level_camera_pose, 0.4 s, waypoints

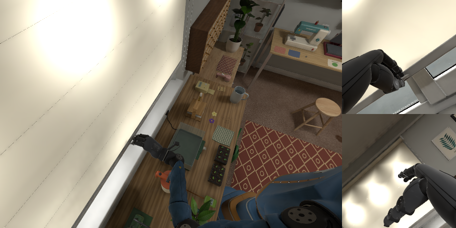R 576 214 429, -89 0 -46, -44 -31 84, 96, tips 17 -13 122, 29 106 124, 6 107 125, -18 107 121. L -149 759 338, -80 47 37, 43 88 -20, 2, tips 16 -38 123, 24 -56 125, 6 -56 124, -13 -55 121. Camera 2075, 2 84 55, 100 -2 0
R644554357411500454456469584096t500500500i500500500m500500500r500500500 L463690335420547537543588480002t500500500i500500500m500500500r500500500

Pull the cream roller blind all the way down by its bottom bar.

R644554357411500453456469584096 L463710335420548537543588480000t504473487i499516493m500507496r500505498
